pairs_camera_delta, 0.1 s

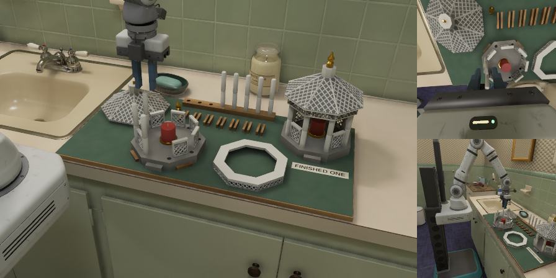R -150 -132 989, -2 82 57, 96 18 -23, 25. Base. Camera 1413, 2 -83 -56

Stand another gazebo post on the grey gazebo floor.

position x=+26 y=-24 z=+6 rotation rx=+0.0 ry=-0.1 rz=+0.0 | base forward=+0 left=+0 turn_left=+0.0
